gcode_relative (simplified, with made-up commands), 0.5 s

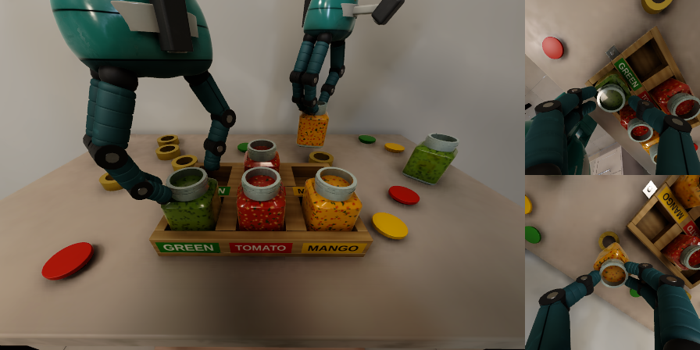R 530 -97 123, 5 1 -100, -69 72 -3, 31, tips 0 -24 144, 12 24 146, -12 24 146. L 350 80 92, -2 2 -100, 75 -66 -2, 45, tips 0 31 145, 12 -30 147, -12 -31 146. Base. Head 0 35. Camera 196 0 193, 82 0 -57, 0 -100 0

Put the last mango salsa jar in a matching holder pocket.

T1 G91 G1 X-91.6 Y15.6 Z0.6 A-0.1 B0.1 C10.2 S15.8
T2 G91 G1 X-19.9 Y54.0 Z19.3 A-0.5 B-0.1 C-14.0 S66.1
T2 M100 (thumb) 0.0 2.3 0.0
T2 M100 (index) 0.0 -2.1 0.0
T2 M100 (middle) 0.0 -1.1 0.0
